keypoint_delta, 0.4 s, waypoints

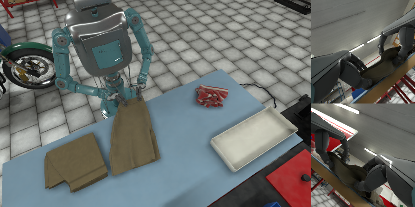R -223 917 664, 72 38 -58, 30 -92 -24, 28, tips 16 23 125, 21 65 126, 4 68 125. L -133 915 707, 4 38 -92, -2 92 38, 32, tips 15 -21 125, 21 -68 126, 4 -69 125. Base. Camera 956, -2 81 59, 100 2 0

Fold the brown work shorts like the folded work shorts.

R498504501504488498496516505t499508500i500491500m500492500 L500503502500488495499517507t500492500i500510500m500509500 B500500500
